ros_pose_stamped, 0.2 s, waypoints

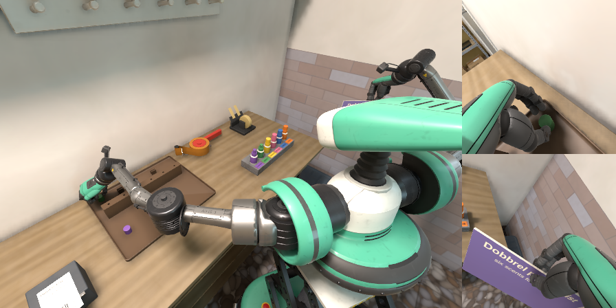R 395 -394 342, 0 0 -100, 94 -33 0, 0, tips 15 39 124, 22 52 126, 5 52 125, -10 43 56, -22 42 51. L 542 755 40, 28 5 -96, 11 -99 -3, 26, tips 15 -28 124, 23 -69 125, 6 -70 125, -10 -40 65, -22 -39 59. Base. Camera -159 440 717, 72 -27 -63, -34 -94 2
right_pose: {position: {x: 0.3951, y: -0.3941, z: 0.3424}, orientation: {x: 0.817, y: 0.577, z: 0.000, w: 0.001}}
right_gripper: {position: 0.0000}
right_thumb: {thumb_x: 0.0152, thumb_y: 0.0389, thumb_z: 0.1238}
right_index: {index_x: 0.0221, index_y: 0.0518, index_z: 0.1256}
right_middle: {middle_x: 0.0052, middle_y: 0.0520, middle_z: 0.1247}
right_ring: {ring_x: -0.0101, ring_y: 0.0431, ring_z: 0.0559}
right_little: {little_x: -0.0218, little_y: 0.0416, little_z: 0.0508}
left_pose: {position: {x: 0.5421, y: 0.7553, z: 0.0404}, orientation: {x: -0.988, y: -0.052, z: -0.141, w: 0.020}}
left_gripper: {position: 0.0256}
left_thumb: {thumb_x: 0.0155, thumb_y: -0.0285, thumb_z: 0.1235}
left_index: {index_x: 0.0234, index_y: -0.0686, index_z: 0.1251}
left_middle: {middle_x: 0.0062, middle_y: -0.0696, middle_z: 0.1246}
left_ring: {ring_x: -0.0098, ring_y: -0.0401, ring_z: 0.0649}
left_little: {little_x: -0.0216, little_y: -0.0394, little_z: 0.0589}
base: {forward: 0.0000, left: 0.0000, turn_left: 0.000}

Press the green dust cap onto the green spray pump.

right_pose: {position: {x: 0.3950, y: -0.3944, z: 0.3425}, orientation: {x: 0.817, y: 0.577, z: 0.000, w: 0.001}}
right_thumb: {thumb_x: 0.0187, thumb_y: 0.0606, thumb_z: 0.1142}
right_index: {index_x: 0.0201, index_y: 0.0395, index_z: 0.1204}
right_middle: {middle_x: 0.0051, middle_y: 0.0430, middle_z: 0.1197}
right_ring: {ring_x: -0.0104, ring_y: 0.0425, ring_z: 0.0562}
right_little: {little_x: -0.0215, little_y: 0.0416, little_z: 0.0508}
left_pose: {position: {x: 0.5423, y: 0.7553, z: 0.0290}, orientation: {x: -0.988, y: -0.052, z: -0.141, w: 0.020}}
left_gripper: {position: 0.0224}
left_thumb: {thumb_x: 0.0155, thumb_y: -0.0295, thumb_z: 0.1245}
left_index: {index_x: 0.0234, index_y: -0.0646, index_z: 0.1261}
left_middle: {middle_x: 0.0062, middle_y: -0.0656, middle_z: 0.1256}
left_ring: {ring_x: -0.0098, ring_y: -0.0402, ring_z: 0.0667}
left_little: {little_x: -0.0215, little_y: -0.0394, little_z: 0.0602}
base: {forward: 0.0000, left: 0.0001, turn_left: 0.000}
